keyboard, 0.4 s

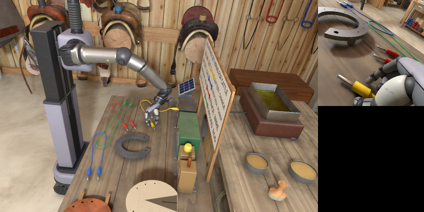R 16 745 975, 14 89 -43, -95 0 -31, 16, tips 13 20 105, 13 60 105, 5 37 63, -8 34 56. Base. Camera 759, 4 54 84, 100 -7 0

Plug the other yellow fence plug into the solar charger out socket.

> f2 x4 thumb 0 5 0 index -1 -4 0
